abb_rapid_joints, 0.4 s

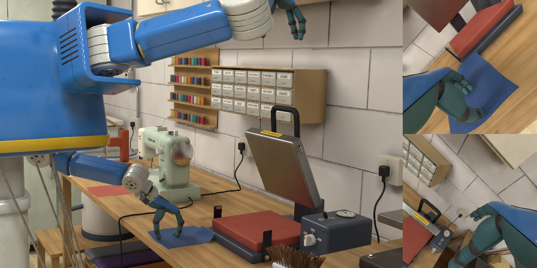R joints 90 63 -46 96 -104 98 -131, 596 -180 1417, 0 0 -100, 100 0 0, 96, tips 15 -12 123, 21 106 124, 4 106 125. L joints -6 26 -41 103 -12 -55 50, 403 132 775, 0 0 -100, -100 3 0, 47, tips 16 -16 125, 21 -78 125, 4 -78 125. Torso joints 762. Camera -275 -1355 1346, 47 87 -14, 88 -47 2
T_ROB_R: MoveAbsJ [90.4,62.8,-45.9,95.9,-103.8,97.7,-130.5], vmax, fine, tool0;
T_ROB_R: g_MoveTo 96.0;
T_ROB_R: Set_thumb [15.0,-12.0,123.1];
T_ROB_R: Set_index [21.2,105.6,124.3];
T_ROB_R: Set_middle [4.0,106.3,125.3];
T_ROB_L: MoveAbsJ [-6.0,26.2,-40.6,103.4,-11.8,-54.8,50.1], vmax, fine, tool0;
T_ROB_L: g_MoveTo 47.5;
T_ROB_L: Set_thumb [15.6,-15.9,124.5];
T_ROB_L: Set_index [20.8,-78.3,125.2];
T_ROB_L: Set_middle [4.3,-78.4,125.2];
Set_torso [762.0];

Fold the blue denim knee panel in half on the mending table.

T_ROB_R: MoveAbsJ [90.6,62.4,-46.1,95.5,-103.9,97.8,-130.6], vmax, fine, tool0;
T_ROB_L: MoveAbsJ [-8.8,29.6,-38.3,104.2,-10.7,-51.8,50.9], vmax, fine, tool0;
T_ROB_L: g_MoveTo 47.8;
T_ROB_L: Set_thumb [15.4,-16.0,124.8];
T_ROB_L: Set_index [21.4,-78.3,125.4];
T_ROB_L: Set_middle [4.2,-78.8,125.9];
